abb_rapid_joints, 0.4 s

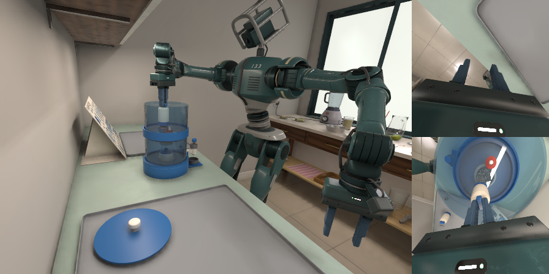R joints 93 18 -80 73 -91 101 -61, 533 -78 293, -1 -1 -100, 90 43 -1, 11. L joints 90 70 -122 55 -70 64 6, 429 617 84, 1 0 -100, 42 -91 1, 46. Torso joints 432. Base. Camera 913 716 407, -59 -75 -28, -80 60 6
T_ROB_R: MoveAbsJ [92.6,18.2,-80.1,73.2,-90.6,101.4,-60.6], vmax, fine, tool0;
T_ROB_R: g_MoveTo 11.4;
T_ROB_L: MoveAbsJ [90.2,69.5,-122.2,55.5,-70.0,63.8,5.9], vmax, fine, tool0;
T_ROB_L: g_MoveTo 46.4;
Set_torso [431.6];
Set_base [0.0,0.0,0.0];

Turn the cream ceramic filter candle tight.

T_ROB_R: MoveAbsJ [92.3,17.9,-80.3,72.9,-91.1,101.2,-9.5], vmax, fine, tool0;
T_ROB_R: g_MoveTo 0.0;
T_ROB_L: MoveAbsJ [90.1,69.3,-122.2,55.2,-69.8,63.8,5.8], vmax, fine, tool0;
